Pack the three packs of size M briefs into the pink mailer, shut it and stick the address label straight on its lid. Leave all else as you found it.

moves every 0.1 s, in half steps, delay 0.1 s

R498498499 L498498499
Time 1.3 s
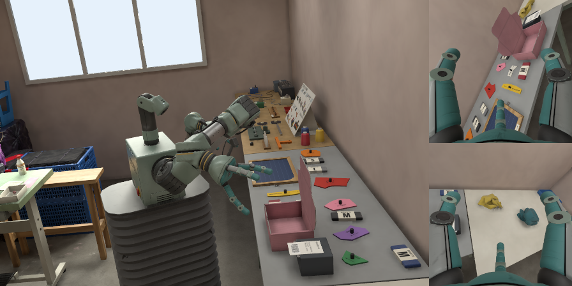C519 R515631532581539456447518417142t500418647i571541647m429541647e513594608 L499655721570524433429527435142t500582647i571459647m429459647e435701788

R498494499 L498494499
R497482501e503488504 L498482499e500486500
R497466501e503470504 L497466501e500468500
R496448500e502454505 L497448501e500452500
R497436498e501448507 L496436500e505440503
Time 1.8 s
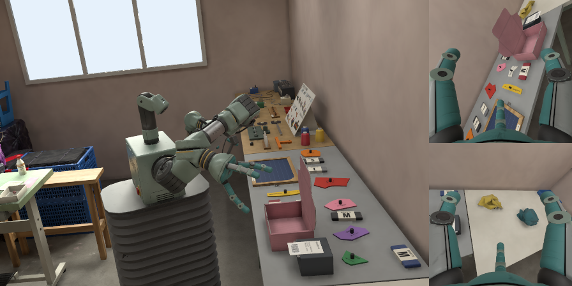C519 R515628532581539456447518417142t500418647i571541647m429541647e513590608 L499652721570524433429527435142t500582647i571459647m429459647e435696788

R497436498e501448507 L497436498e508440502
R498442499e503450506 L498442499e504446500
R498446499e504452505 L498446499e501450498
R498446499e504452505 L498446499e500450500
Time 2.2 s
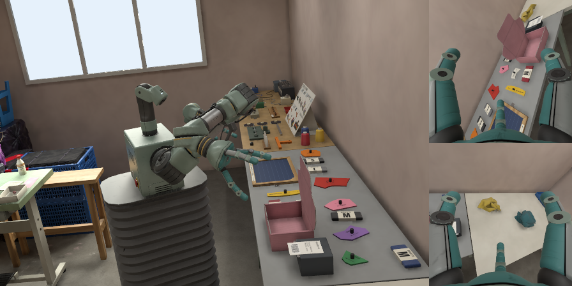C519 R515617532581539456446518417142t500418647i571541647m429541647e513580608 L499641721570524433429527435142t500582647i571459647m429459647e436686789

R497448501e503452504 L497446501e498450499
R497450501e503452502 L497448501e498452499
R497452501e503452502 L497452501e497454498
R497460498e505456498 L498460499e491462495
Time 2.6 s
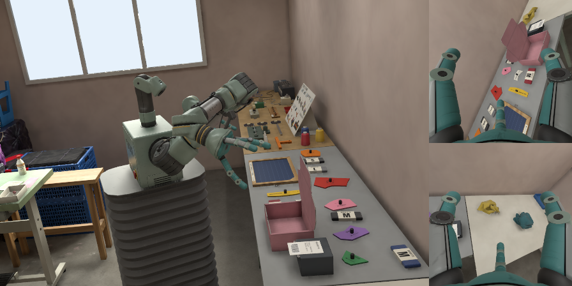C519 R515608532581539456447518417142t500418647i571541647m429541647e513571608 L499632722570524433429527435142t500582647i571459647m429459647e436677789

R497474498e505470498 L498474499e491476495
Re506488501
L497496498
hold
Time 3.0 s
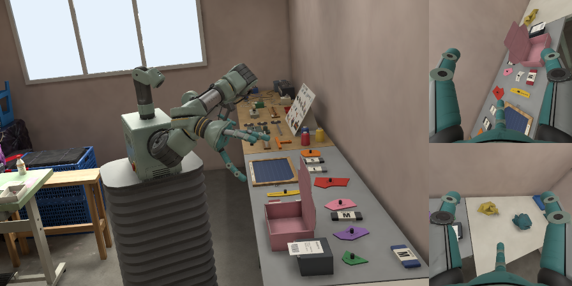C519 R515604532581539456446518417142t500418647i571541647m429541647e513567607 L499628721570524433429527435142t500582647i571459647m429459647e435674788

hold
hold
hold
hold
L497496498498502499500
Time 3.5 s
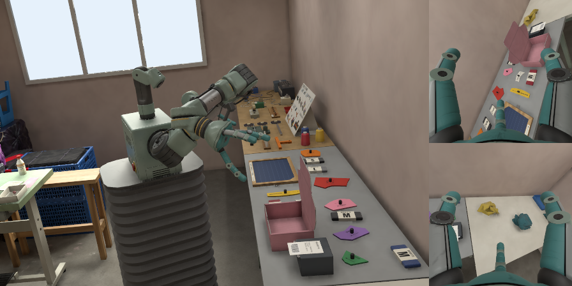C519 R515604532581539456446518417142t500418647i571541647m429541647e513567608 L499628721570524433429527435142t500582647i571459647m429459647e435674788

L494496494496504500500e494506499
L490494492492508498500e488508498
L487492490488510498500e482510499
L485490489481514496500e479516497
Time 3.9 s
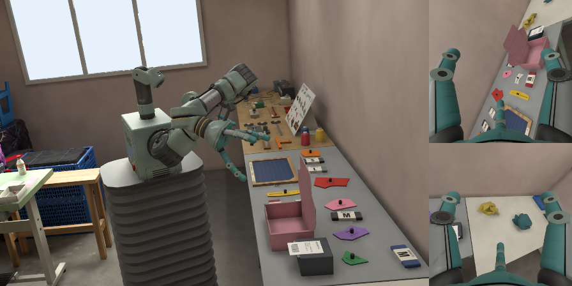C519 R515604532581539456446518417142t500418647i571541647m429541647e513567607 L498627720568521429426525437142t500582647i571459647m429459647e433675788

L484486489477514496500e474518497
L481480489472516496500e470520497
L480474491465516497500e465520497
L480470498459516495500e459522495
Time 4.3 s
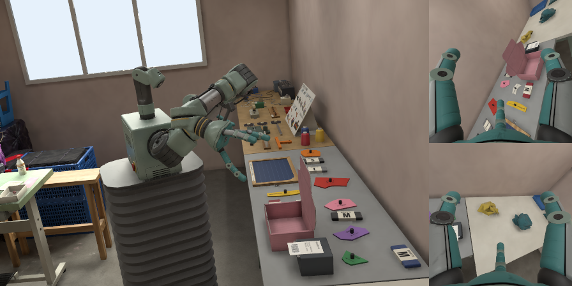C519 R515604532581539456446518417142t500418647i571541647m429541647e513567608 L495624718561507421421516441142t500582647i571459647m429459647e428678788

L482464508452514496500e453524494
L484458521446510498500e451524493
L489454535441506499500e449522492
L497454551436502501500e448522491
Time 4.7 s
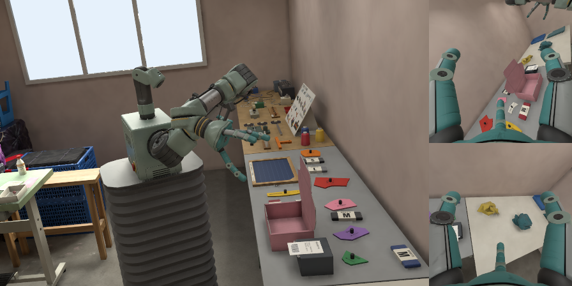C519 R515604532581539456446518417142t500418647i571541647m429541647e513567608 L492617721555481419417499444142t500582647i571459647m429459647e419682787

L507456570431496505500e443520491
L516464591426488509500e441518490
L525476612424482513500e439516491
L533496630424474517500e439514491
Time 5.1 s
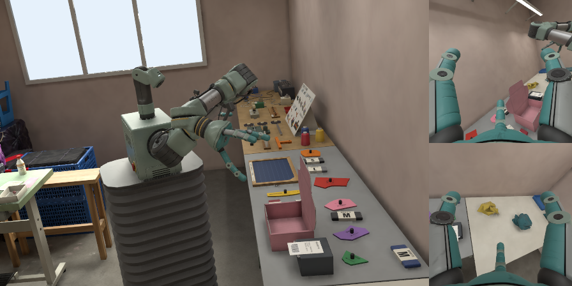C519 R515604532581539456447518417142t500418647i571541647m429541647e513567608 L495610736560452436421472446142t500582647i571459647m429459647e409685786

L540518646423468523500e439512491
L542542654424464529500e440508489
L541570660428460535500
L534596661432456540500e439500491
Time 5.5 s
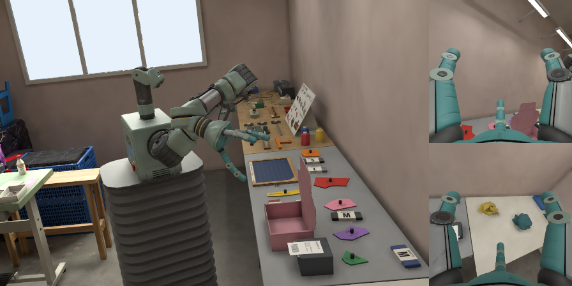C519 R515604532581539456447518417142t500418647i571541647m429541647e513567608 L503616764578443475439436453142t500582647i571459647m429459647e397686784

L525622656436454545500e441498490
L514642647440454549500e445496492
L501656633447454553500e448492494
R498498499 L487664618452458553500e452490496
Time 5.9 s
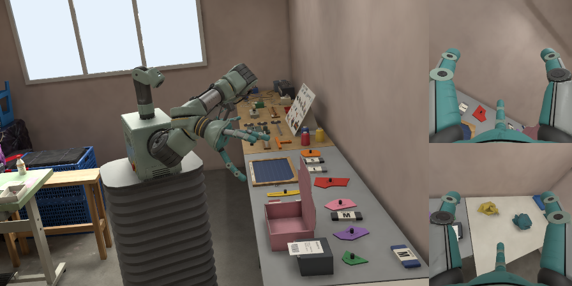C519 R515604532581539456447518417142t500418647i571541647m429541647e513567608 L507640792593466516472409469142t500582647i571459647m429459647e387685783

L471668601457460556500e456490496
L459664585461464554500e461488496
L451654567466468552500e464488498
L446640552470472550500e469486499
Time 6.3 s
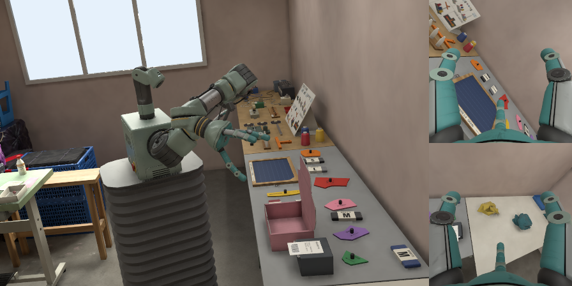C519 R515604532581539456446518417142t500418647i571541647m429541647e513567608 L501671809591504540508401491142t500582647i571459647m429459647e379684782

L442624539475478545500e473488499
L443606528479482541500e478488499
L450588520483486534500e482490499
L458568513487488527500e488492500
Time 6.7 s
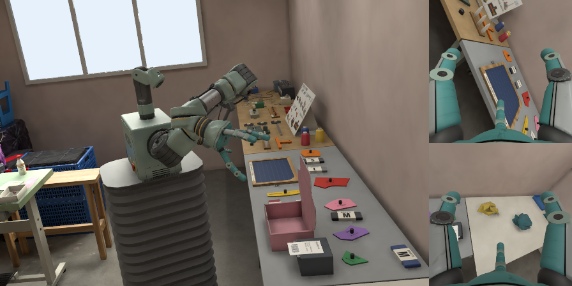C519 R515604532581539456446518417142t500418647i571541647m429541647e513567608 L491692815581532548533406507142t500582647i571459647m429459647e374682781

L467548509491492520500e493494501
L477530503495494513500e496496503
Le499498502
hold
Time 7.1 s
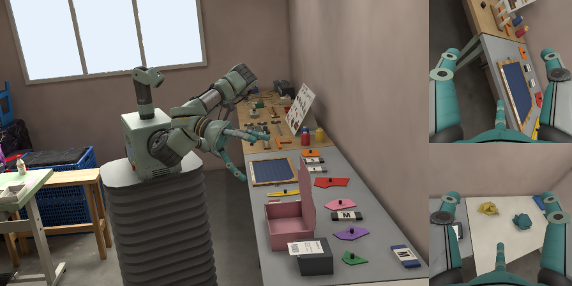C519 R515604532581539456446518417142t500418647i571541647m429541647e513567608 L487699816576542550542410512142t500582647i571459647m429459647e372681781

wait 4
L497494498
hold
hold
hold
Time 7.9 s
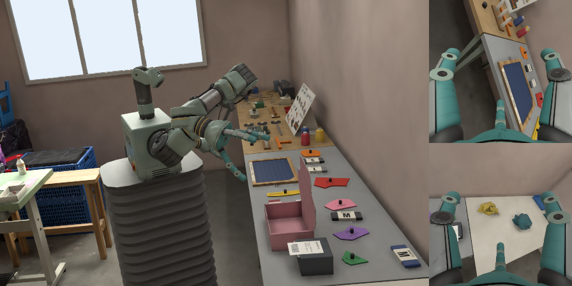C519 R515604532581539456446518417142t500418647i571541647m429541647e513567608 L487699816576542550542410512142t500582647i571459647m429459647e372680781

R515502497483490509500 L499496497
R535506494463478521500
R561510493440464533500
R580512492424454542500
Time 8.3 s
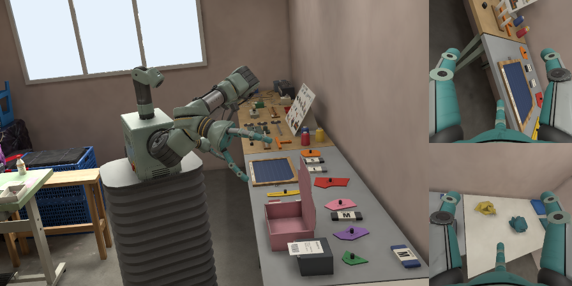C519 R520605532582539458455497411142t500418647i571541647m429541647e517572608 L487699816576542550542410512142t500582647i571459647m429459647e372681781

R590510491413448545500
R594508491407446547500e554602505
R594506488407444544500e551604503
R595506489406446541500e543608497
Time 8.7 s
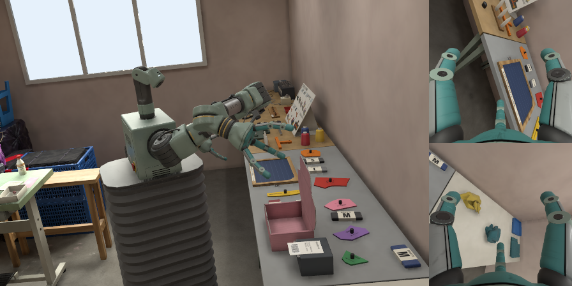C519 R537607531583541462493441420142t500418647i571541647m429541647e527589609 L487699816576542550542410512142t500582647i571459647m429459647e372680781

R597506490405446539500
R598504493403446538500
R599502495402446537500
R598502497400446536500
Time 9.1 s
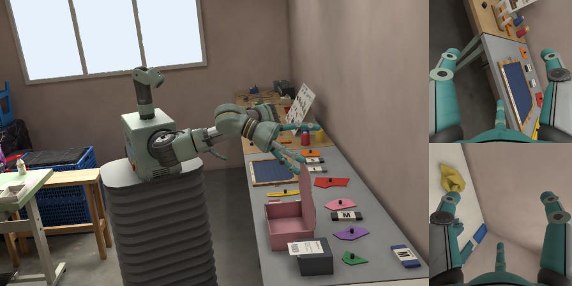C519 R554608529585541467531410469142t500418647i571541647m429541647e532607608 L487699816576542550542410512142t500582647i571459647m429459647e372681781

R600502501399446533500
R600504505400448531500
R599506512400448531500
R597508520400448531500
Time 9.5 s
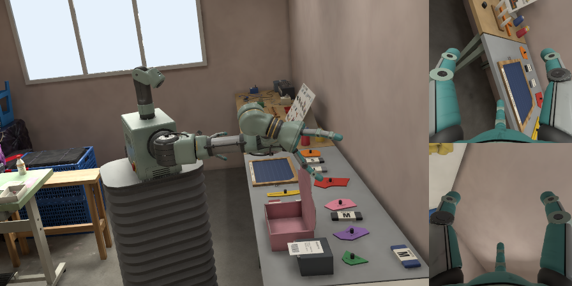C519 R573609530587539470548420537142t500418647i571541647m429541647e534627602 L487699816576542550542410512142t500582647i571459647m429459647e372681781

R594512532398448530500
R589516542399446529500
R576522556401446530500
R561528566404444529500
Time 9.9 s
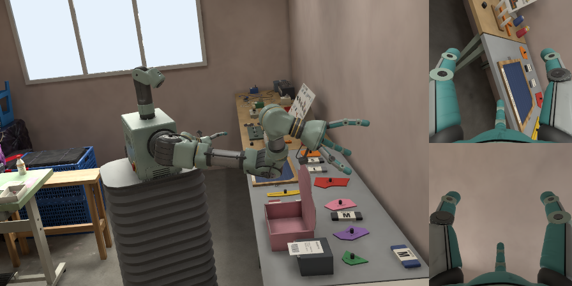C519 R589612537589539475538469587142t500418647i571541647m429541647e530644594 L487699816576542550542410512142t500582647i571459647m429459647e372681781

R541532578404444529500
R523536586405442527500
R502538591406442525500
R487538589408440525500
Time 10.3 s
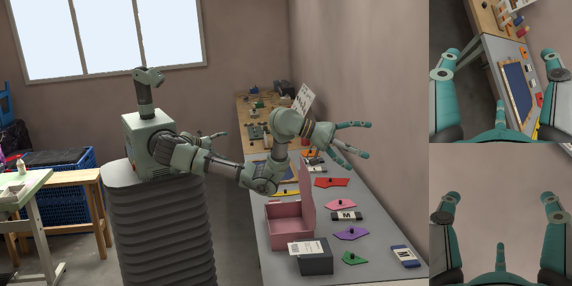C519 R595618552589542482506529596142t500418647i571541647m429541647e526656590 L487699816576542550542410512142t500582647i571459647m429459647e372681781

R473538586408440525500
R463538583409438523500
R453538579410436521500
R448534576413434520500e458536440
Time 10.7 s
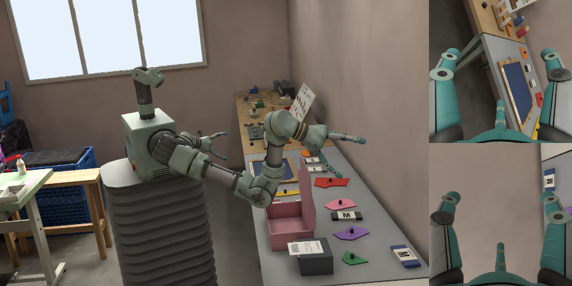C519 R589626567588546490468573561142t500418647i571541647m429541647e521665587 L487699816576542550542410512142t500582647i571459647m429459647e372681781

R441534573413434516500e434522388
R435534571414432514500e413502348
R429538570414430511500e415490361
R427538569415432510500e434486404
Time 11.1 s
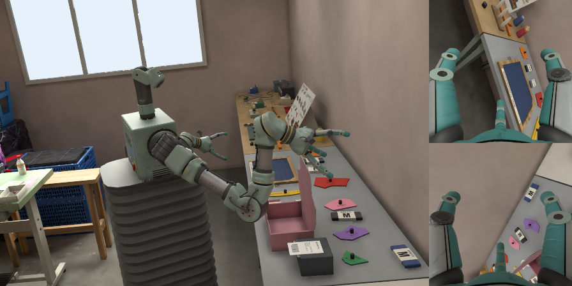C519 R579632580586551499449586499142t500418647i571541647m429541647e508667565 L487699816576542550542410512142t500582647i571459647m429459647e372681781

R435532562425440506500e459496447
R448524551441450504500e476500473
R466512532465468501500
hold
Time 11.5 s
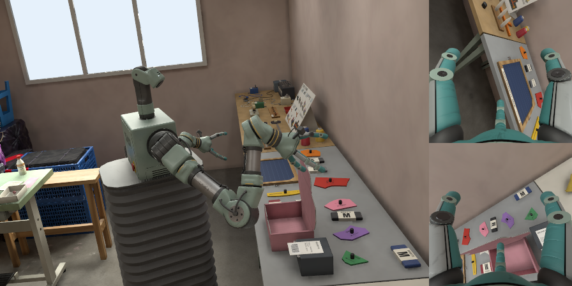C519 R569638590584555505454574451142t500418647i571541647m429541647e502666558 L487699816576542550542410512142t500582647i571459647m429459647e372681781

R493498501
R497498498500500500500
hold
R498496499
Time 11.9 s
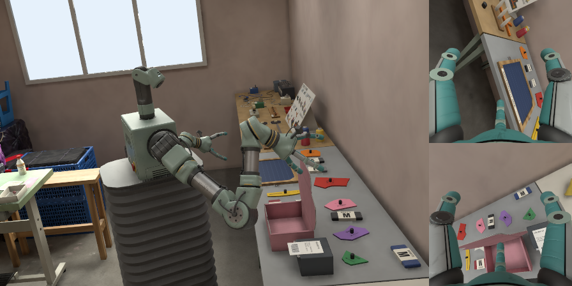C519 R569638591584555506455574449142t500418647i571541647m429541647e502666557 L487699816576542550542410512142t500582647i571459647m429459647e372681781

R498496499 B501499499
B506495492
B516487478
L504498497499500502500 B527478463
B536469450
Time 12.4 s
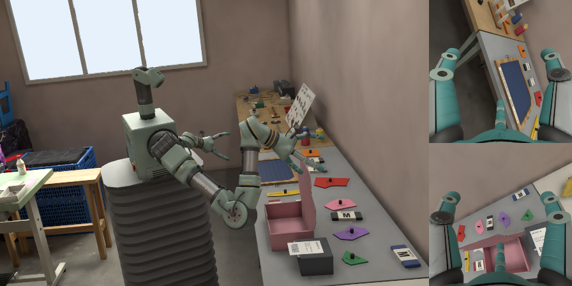C519 R569636583584554502454574451142t500418647i571541647m429541647e503666550 L497699811578541547542410511142t500582647i571459647m429459647e387681781

B542463441
B545460437
L497496496 B545461437
B541464442
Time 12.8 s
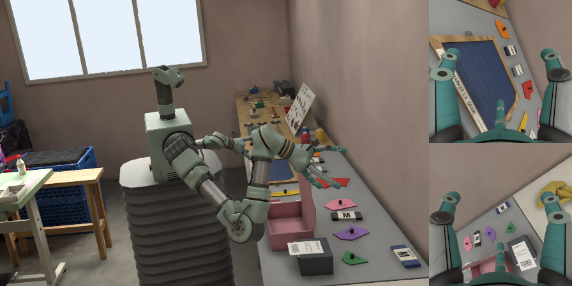C519 R578639546583555487445573460142t500418647i571541647m429541647e504666526 L547699784584543532544410503142t500582647i571459647m429459647e432680775

B534469450
B526477463
B516487478
hold
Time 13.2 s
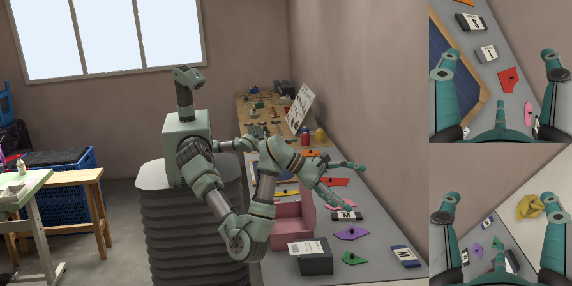C519 R577639518580555477440574468142t500418647i571541647m429541647e501666510 L578698758588543521544410497142t500582647i571459647m429459647e459680766

hold
hold
hold
hold
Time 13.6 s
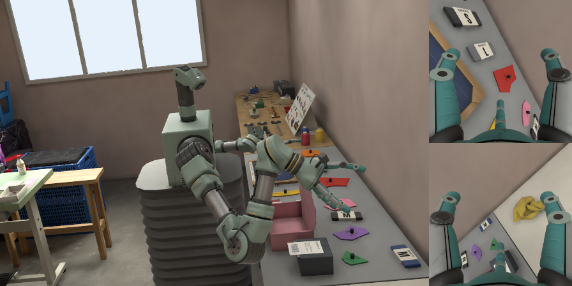C519 R575637519580554476441574468142t500418647i571541647m429541647e501666510 L578699759588542520544410497142t500582647i571459647m429459647e459680766

hold
hold
hold
hold
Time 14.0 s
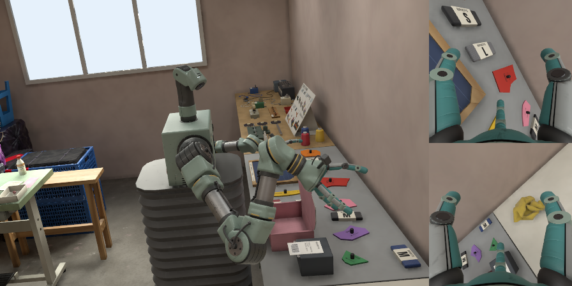C519 R577638518580555476440574468142t500418647i571541647m429541647e502666510 L579699757588543520544410497142t500582647i571459647m429459647e460680766

hold
hold
hold
R512512511503500499500
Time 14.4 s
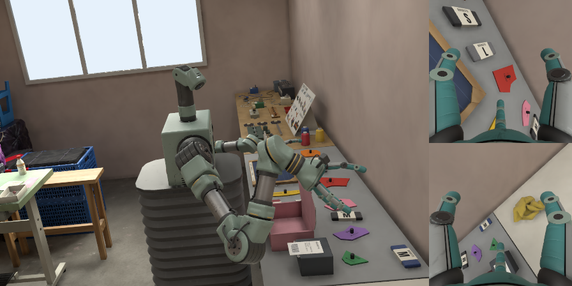C519 R576638518580555476440574468142t500418647i571541647m429541647e502666510 L579699758588543520544410497142t500582647i571459647m429459647e460680766

R527526526505500498500
R546546544510498499500
R561558555513498498500e557570582
R570568564514498499500e559578599
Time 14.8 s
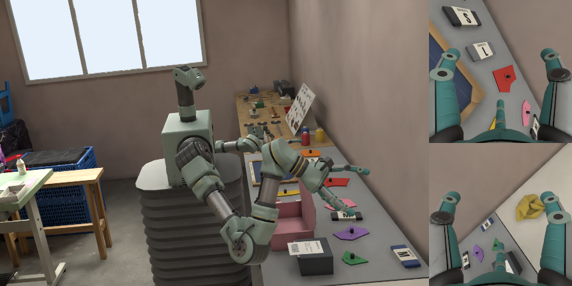C519 R582643523581555478441575471142t500418647i571541647m429541647e508673518 L579699758588543520544410497142t500582647i571459647m429459647e460680766

R571572565514498499500e553576605
R571572565514498499500
R571572565514498499500
R571572565515498497500
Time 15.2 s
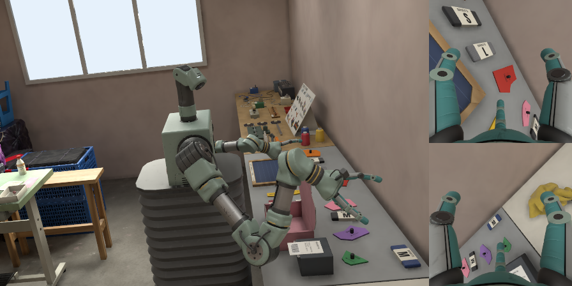C519 R595656534581556485441578477142t500418647i571541647m429541647e516685535 L579699758588543520544410497142t500582647i571459647m429459647e460680766

R571570565514498496500e514542577
R571572565514498499500e513536571
R571572565514498499500e512528564
R571572565514500499500e512522557
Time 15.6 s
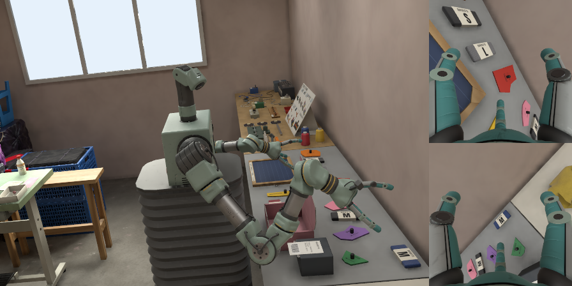C519 R608669546582557491442580483142t500418647i571541647m429541647e518692548 L579699758588543520544410497142t500582647i571459647m429459647e459680766

R571572562514500499500e512518552
R571570562514498499500e514512549
R572570563514498499500e517508548
R572570563514498499500e520502546
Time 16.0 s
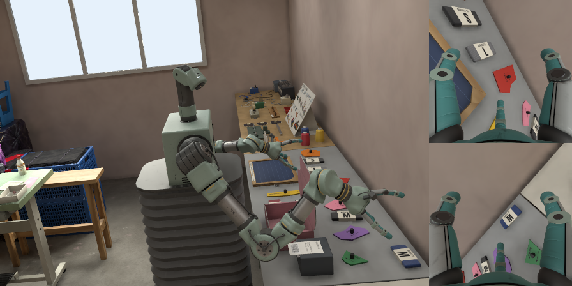C519 R621683558582558496442581490142t500418647i571541647m429541647e520694557 L579699758588543520544410497142t500582647i571459647m429459647e459680766

R569568561514498499500e521500544
R558558553512498500500
R544544540510498499500
R526526524507500499500
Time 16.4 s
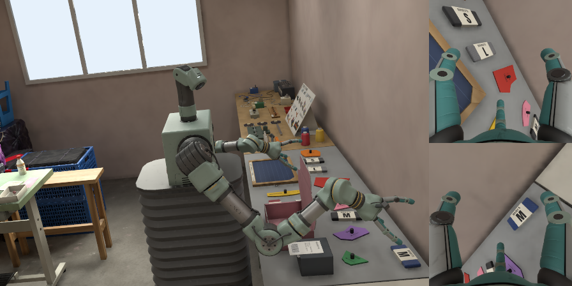C519 R633694569582558502442582496142t500418647i571541647m429541647e524694563 L579699758588543520544410497142t500582647i571459647m429459647e459680766

Re506492497
R502502501
R499498497
hold
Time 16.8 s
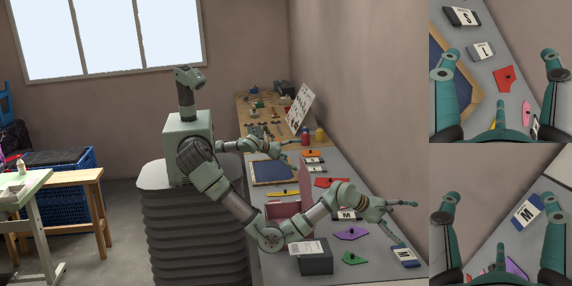C519 R636697571582557503443582498142t500418647i571541647m429541647e524693563 L579699758588543520544410497142t500582647i571459647m429459647e459680766

hold
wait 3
R495496497
R495494497
hold
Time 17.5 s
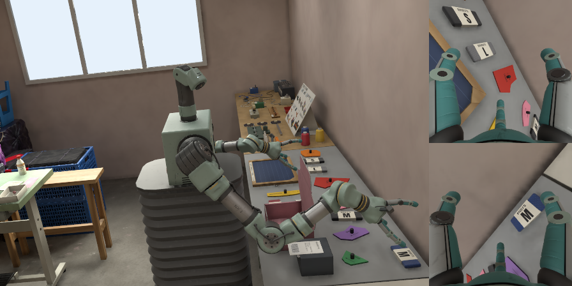C519 R636697571582557503443582498142t500418647i571541647m429541647e524693563 L579699758588543520544410497142t500582647i571459647m429459647e459680766

hold
hold
Rt500499499i509505495m491505495
Rt500514504
Rt500526507
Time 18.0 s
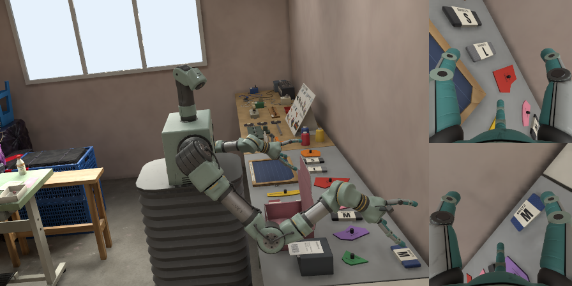C519 R636697571582557503443582498142t500418646i574543645m426543645e524693563 L579699758588543520544410497142t500582647i571459647m429459647e459680766

Rt500526507i504502498m496502498
Rt500526504
Rt500527501
Rt500526500
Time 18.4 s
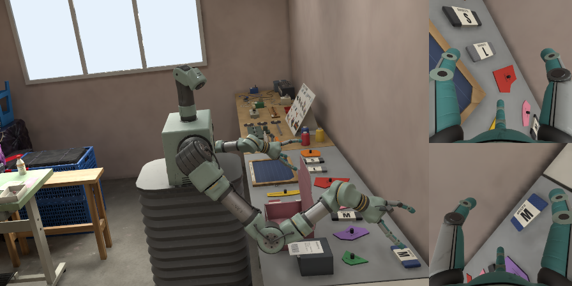C519 R636697571582557503443582498140t500450654i580546642m420546642e524693563 L579699758588543520544410497142t500582647i571459647m429459647e459680766

Rt500519498
Rt500512498
Rt500507498
Rt500506498
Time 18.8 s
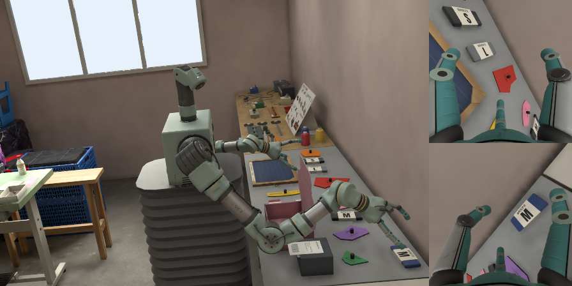C519 R636697571582557503443582498125t500474652i580546642m420546642e524693563 L579699758588543520544410497142t500582647i571459647m429459647e459680766

Rt500506497
Rt500505497
R499500497t500502499
R506516497t500502499
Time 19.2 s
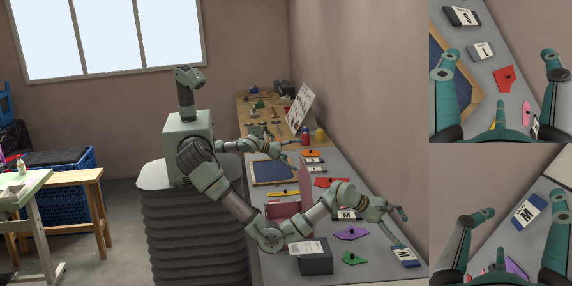C519 R636697571582557503443582498120t500481649i580546642m420546642e524693563 L579699758588543520544410497142t500582647i571459647m429459647e459680766

R516536495t500502499e504494489
R528560495500502500500e508488482
R536576493t500502499e512482479
R536578493t500502499e514480483
